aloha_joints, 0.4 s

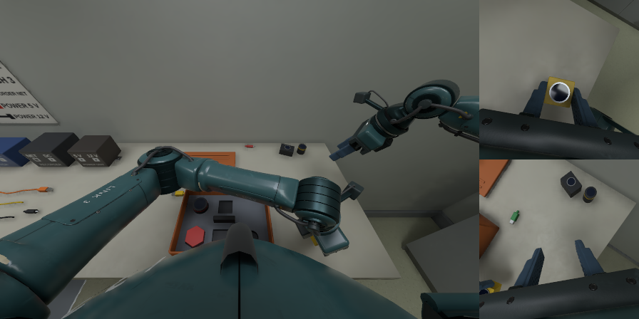R joints 90 75 -87 112 -85 69 -10, 461 -299 169, 29 29 -91, 72 -69 1, 52. L joints 69 -9 -89 106 -124 80 37, 256 -201 84, 10 -39 -91, -97 -25 0, 39. Torso joints 366. Base. Head 0 46. Camera 110 0 495, 70 0 -72, 0 -100 0
[1.202, -0.153, -1.560, 1.847, -2.159, 1.395, 0.651, 0.35, 1.573, 1.311, -1.519, 1.954, -1.487, 1.199, -0.180, 0.47, 0.366, 0.000, 0.000, 0.000, -0.001, 0.801]

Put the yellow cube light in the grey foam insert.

[1.260, -0.043, -1.432, 2.014, -2.089, 1.632, 0.990, 0.26, 1.573, 1.311, -1.519, 1.955, -1.487, 1.199, -0.179, 0.47, 0.366, 0.000, 0.000, 0.000, 0.001, 0.798]
